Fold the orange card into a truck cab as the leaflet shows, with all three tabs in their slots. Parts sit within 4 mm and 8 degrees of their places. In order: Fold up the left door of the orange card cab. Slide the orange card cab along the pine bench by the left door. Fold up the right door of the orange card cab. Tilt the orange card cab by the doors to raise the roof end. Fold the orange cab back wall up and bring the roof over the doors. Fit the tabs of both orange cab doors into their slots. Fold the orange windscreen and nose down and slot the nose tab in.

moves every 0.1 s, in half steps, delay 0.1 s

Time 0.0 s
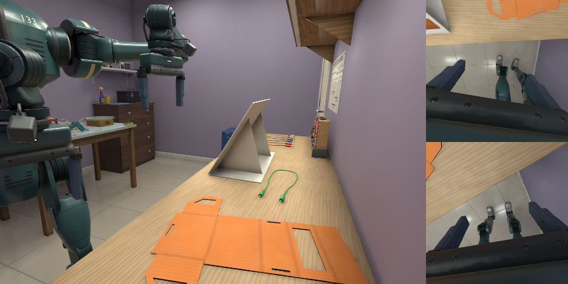C513 R431543331500600500439499421110e362516321 L466507408499600500439499421110e464461483

hold
B501501501
B502505503
B504511507
B506517511
B509521514
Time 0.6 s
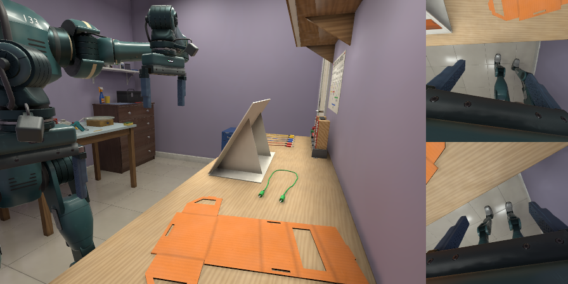C513 R434543334500600500440500420110e367516324 L469506411499600500440500420110e467461487

B510525516
B511529519
B512533521
B514535523
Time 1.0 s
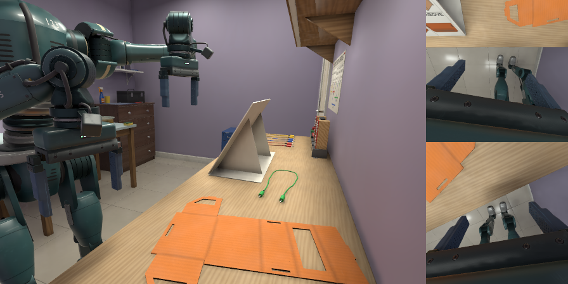C513 R449543345500600500444500417110e383516332 L479506424499600500444500417110e474461500

B514537524
B515537524
B514537524
B514536524
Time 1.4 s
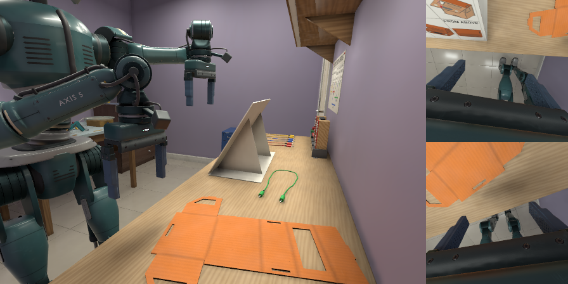C513 R468543362500600500450499413110e404516344 L493507442499600500450499413110e482461518

B513535523
B513533521
B512530519
B510526517
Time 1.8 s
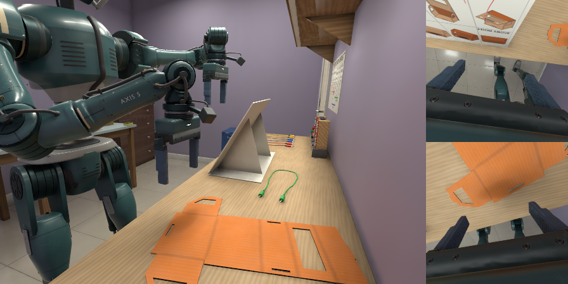C513 R487543380500600499457499410110e421516356 L506507462499600500457499410110e488461535

B508521514
B506516511
B505511508
B503506504
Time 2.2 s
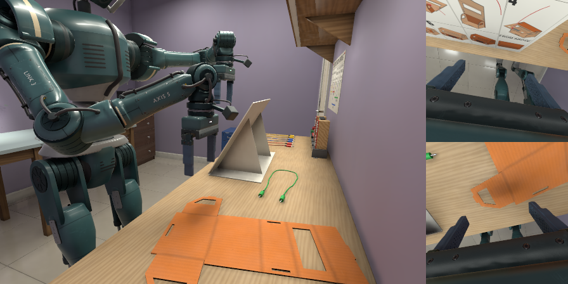C513 R494543389500600499460499409110e430516363 L511507471499600500460499408110e491461544

hold
hold
hold
hold
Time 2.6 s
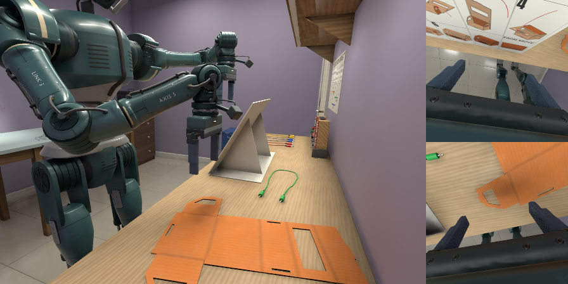C513 R495543389500600500460500408110e431516363 L511506472499600500460499408110e491461544

hold
R497494486497498490460e488496475 L497504484500498500460
R494488470494494483460e474488451 L494508465500496500460
R489482454493492477460e461478430 L490512447500494500460
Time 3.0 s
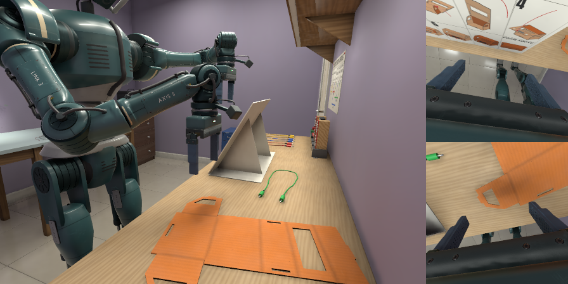C513 R495542387506600497462500408099e428515358 L511507469499600500461499408098e493461542

R487478446492492475460e454470420 L489516436500492500460
R485474436492490475460e444468418 L486520427500492500460
R482472431493490472460e434476430 L486522416500494500460
R480470427493490472460 L484522408500494500461
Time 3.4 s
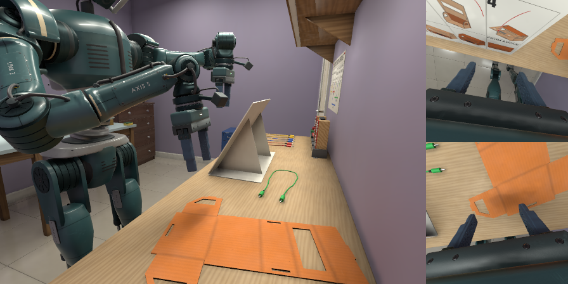C513 R492538376523597493468501405068e417509341 L508511456499600500466500406066e500461528

R479468426492490470460 L481524402499492498500
R481468425490492471460 L482524400497492499500
R481468429491492473460 L482526400498492501500
R482472435492490475464e417486471 L483526401500492500500
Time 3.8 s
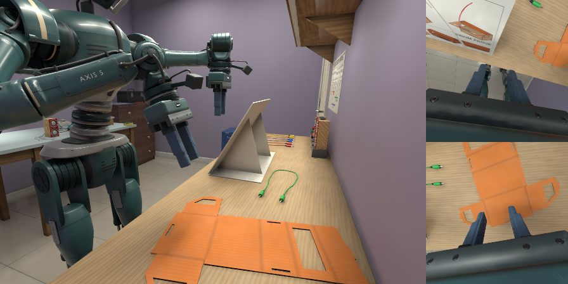C513 R487530358546588489475501403027e399505331 L504517432499600500472500404032e504464508

R484474441494490474500e420484477 L483524401499492498500
R488478452494492474500e426480481 L485522405499492498500
R492484466494494478500e444480485 L485522414498494501500
R496490482 L486520422498494501500
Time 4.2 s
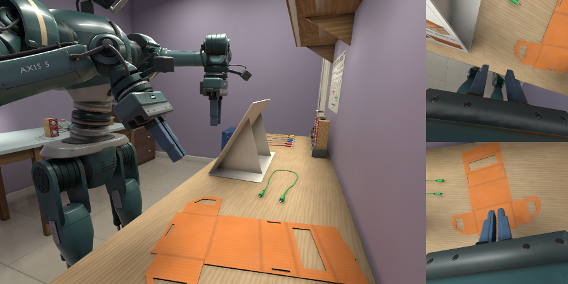C513 R485525348562578489482500402000e383501327 L501522412499600501477500403032e503466487

R499496494498500496500 L489518432499494498500
R502498499499500498500 L491514444499494498500
R500502500 L492510457499494498500
L496506478
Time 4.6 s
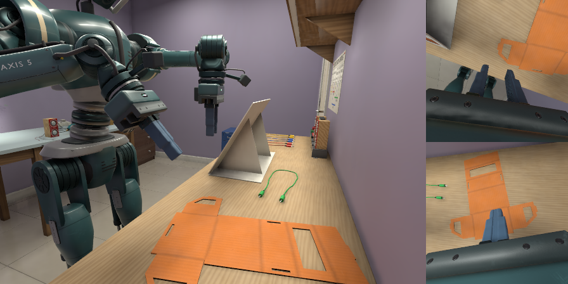C513 R485525347563577489482500402000e382501326 L499524401499600501481500402032e500468475

L499502494
hold
hold
L500500500
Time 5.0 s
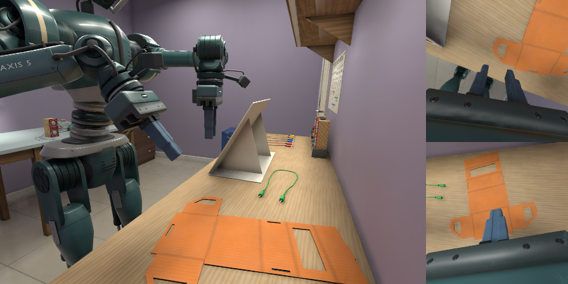C513 R485525347563577488482500402000e382501326 L499525399500600500482500402032e500468474

R500506500 L500508500
R500520500e500518500 L500520500e500514500
R500534500e502536499 L500534500e500530500
R500546500e502548499 L500544500e500544500
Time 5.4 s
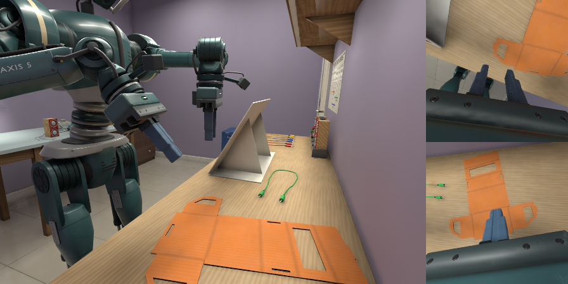C513 R484528347563577489482500402000e382505326 L499528399500600500482500402032e500471474

R500552500e499548503 L500552500e500550500
R500552500e499546503 L500552500e500548500
R500548500e498544501 L500548500e500546500
R500544500e500544500 L500544500e500544500
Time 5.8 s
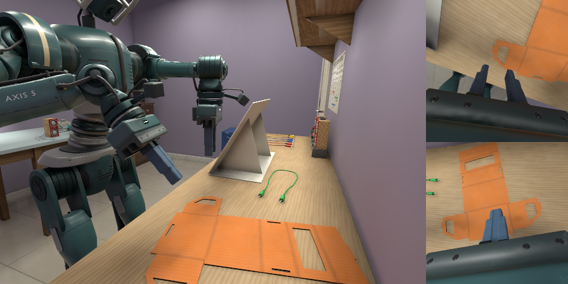C513 R485540347563577488482500402000e382515327 L499540399500600500482500402032e500482474

R500542500e500542500 L500542500e500542500
R500540500e500540500 L500540500e500540500
R500540500e500540500 L500538500e500540500
R500540500e500540500 L500540500e500540500
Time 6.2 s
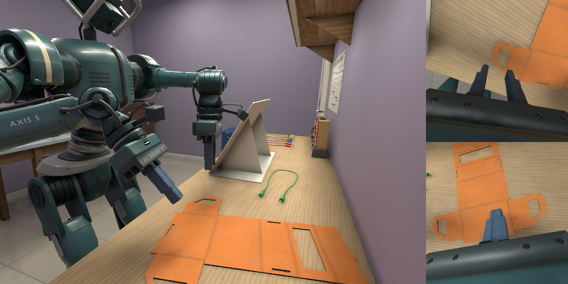C513 R485548347563577488482500402000e382523327 L499548399500600500482500402032e500491474

R500540500e500540500 L500540500e500540500
R500540500e500540500 L500540500e500540500
R500536500e502540499 L500536500e500538500
R500528500e504538498 L500528500e500536500
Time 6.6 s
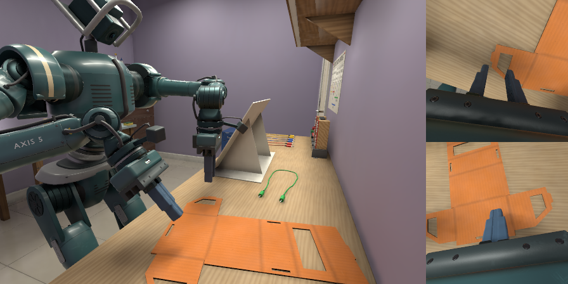C513 R485556347563577488482500402000e382532327 L499557399500600500482500402032e500499474

R500516500e504524498 L500516500
hold
L500500500
hold
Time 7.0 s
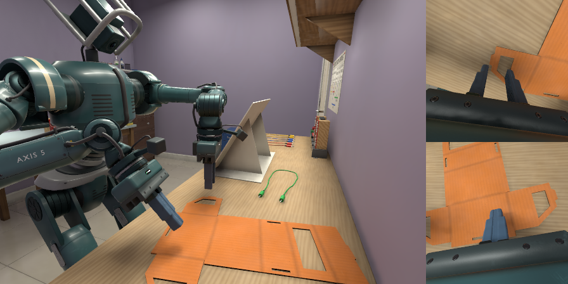C513 R485559347563577488482500402000e382535326 L499559399500600500482500402032e500502474

hold
R500504500 L500504500
R507514501 L501518502
R512528503 L504534503501498502500
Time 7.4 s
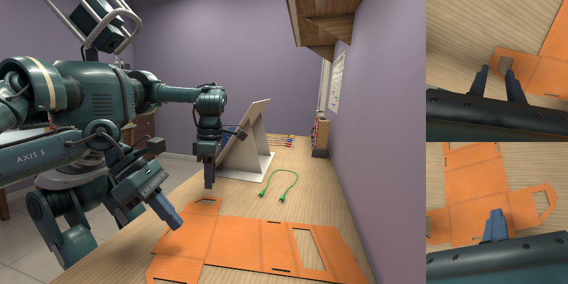C513 R485560347563577488482500402000e382536327 L499560399500600500482500402032e500503474

R517538503 L506544504
R515540504 L504542503
R510530502 L501532502
R503518501498500501500 L501518502
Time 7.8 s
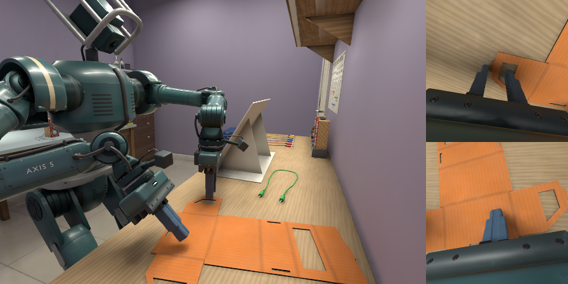C513 R488568348563577488482500402000e384539329 L500569400499600501483501401032e500507474

R500512500 L500510500
R500510500 L499506498
R499510498 L500504496
L499504494
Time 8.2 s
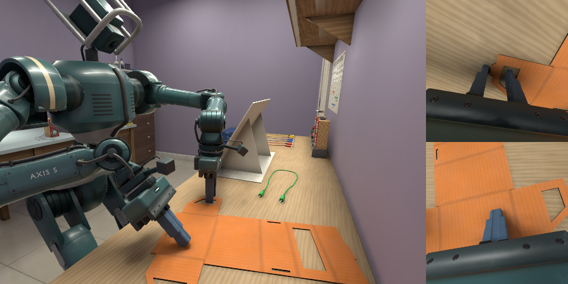C513 R488569348563576488482499402000e384540329 L499570400499600501483500401031e500508474

L499504489
L498504487
L500496491
L498486492498500501500
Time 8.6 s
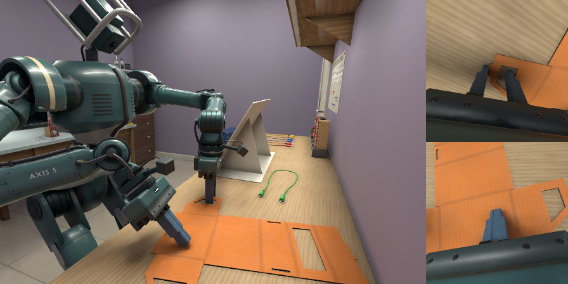C513 R488569348564576488482499402000e384540329 L499570399499600501483501401033e499508473

L498476492492500502500
L497470490486500503500
L498462487479500503500
L498456483473500504500
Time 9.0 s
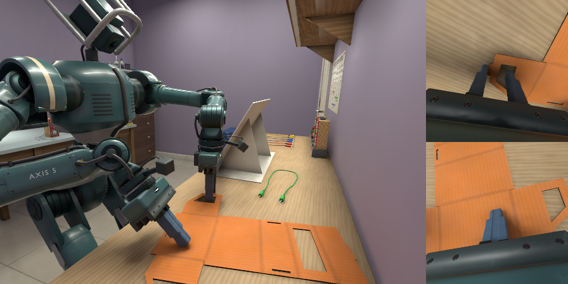C513 R488569347564576487482499402000e384540329 L499564397498600493483492402033e501506477

L496452478468500507500
L494452470463500507500
L492452461461500508500
L491454455460500509500
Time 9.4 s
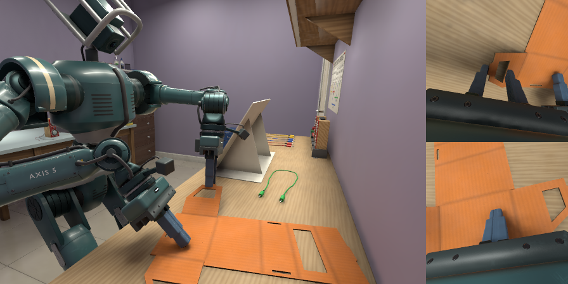C513 R488569347564576487482499402000e384540329 L498554392494595469484468407032e503506485

L492456453463500507500
L493460450465500506500
L489468441470500506500
L488478435476500505500
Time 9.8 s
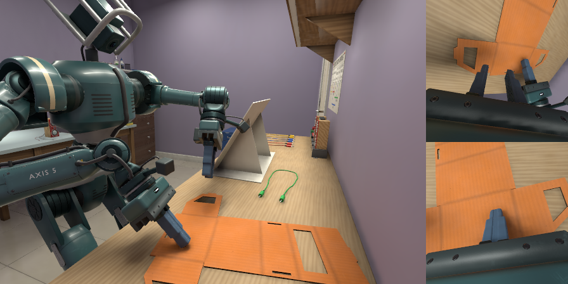C513 R488569347563576487482499402000e384540329 L496546381490584446487445418032e503509486

L487490428479500503500
L488500426479500503500
L488514430481500503500
L488524435485500501500
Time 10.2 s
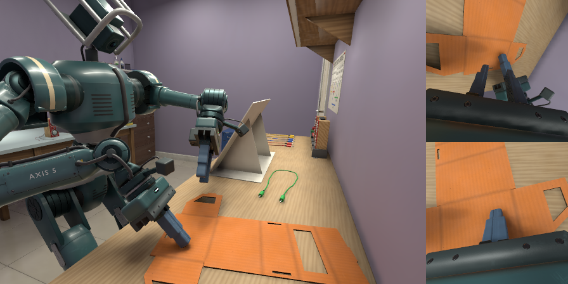C513 R488569347563576487482499402000e384540329 L494545368488575436488434425032e500513477

L490534443486500503500
L491540449486500503500
L493544459487500502500
L495544467489500501500
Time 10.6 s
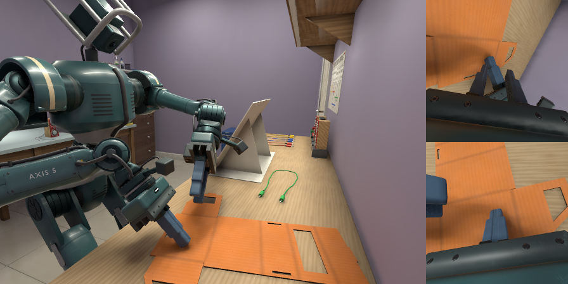C513 R488569347563576487482499402000e384540329 L491553355486568428489426433032e495520470

L497540475
L497536481496500500500
L499526489
L500518496498500501500
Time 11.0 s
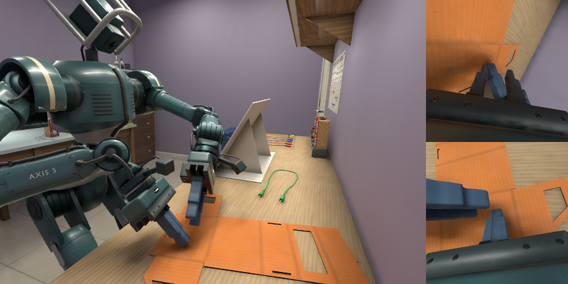C513 R488569347564576487482499402000e384540329 L491560351486565425489424436032e492525467

L499510498
hold
hold
L502500499
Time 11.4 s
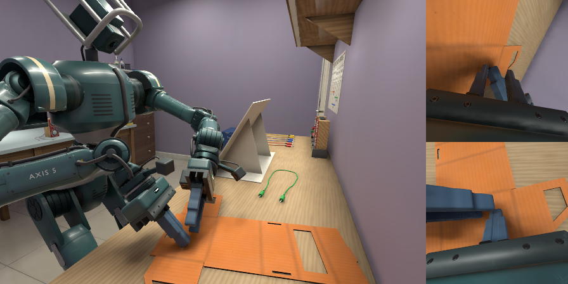C513 R488569347564576487482499402000e384540329 L491562350486564425490423437032e492526467

L503500501502500499500
L503496512510500497500
L507492528521500497500
L511488541527498496500
L513484549529498495500
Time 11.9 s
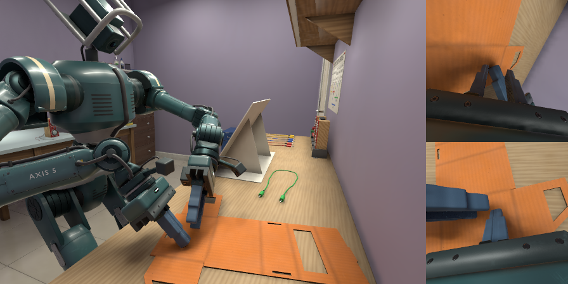C513 R488569347564576487482499402000e384540329 L492560354488572431488430429032e494521468

L515482557530500494500
L516482561530502494500
L516486561531500496500
L515490562531500496500
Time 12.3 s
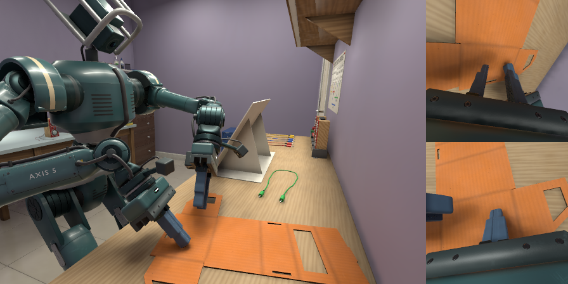C513 R488569347564576487482499402000e384540329 L495556368491587451486450414032e498512471

L513498563530500494500
L513506563530500494500
L512512565533500495500
L513514567533500495500
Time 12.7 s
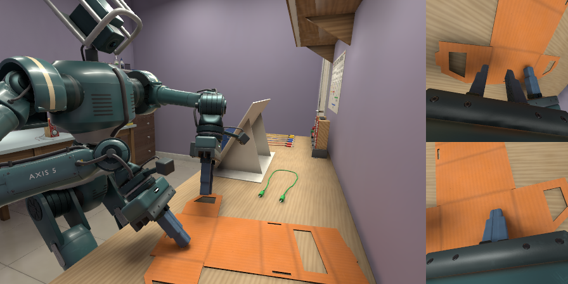C513 R488569347564576487482499402000e384540329 L497557382495596472484472405032e499506473

L513514567531500496500
L512512561529500495500
L511510550529500495500
L508508539525500497500
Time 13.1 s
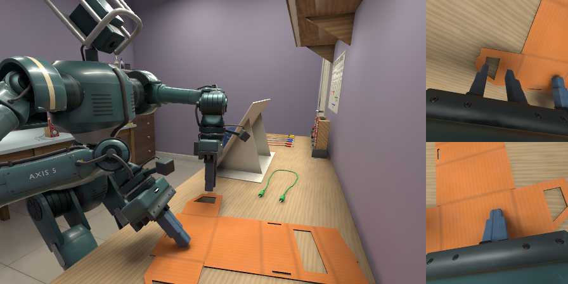C513 R488569347563576487482499402000e384540329 L500559395499600493483493402032e500503474

L503504521515500499500
L502502508506500499500
hold
hold
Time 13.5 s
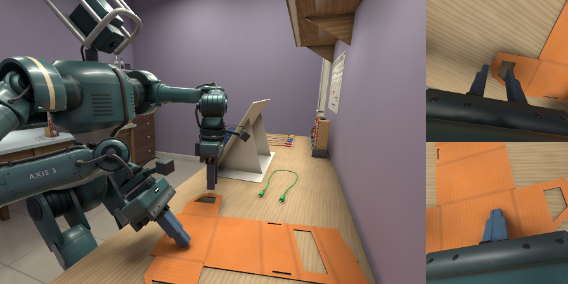C513 R488569347564576487482499402000e384540329 L500560398500600500483500401032e500502473

L501500497
hold
L500508500
R499512503 L498522501
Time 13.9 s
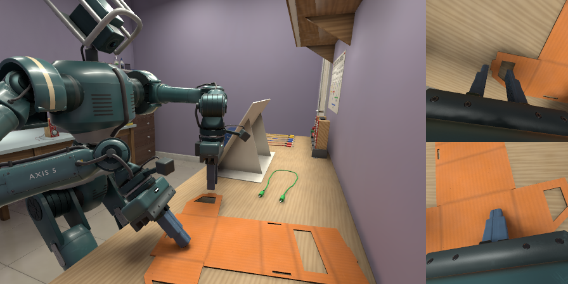C513 R488569347564576487482499402000e384540329 L500560398500600500483500401032e500502473

L498536501
R499514503 L497540499498502501500
L497538499
L499528498
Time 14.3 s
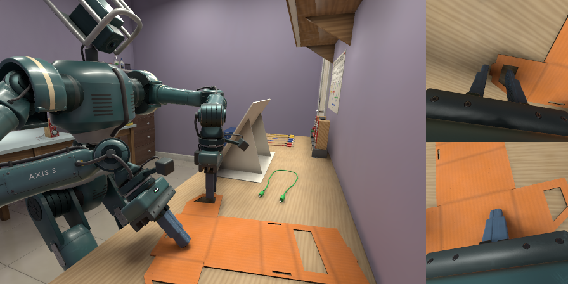C513 R488569347564576487482499402000e384540329 L500568398500600500482500402032e499507473

L500516496
L500508491
L499498489
L500490491
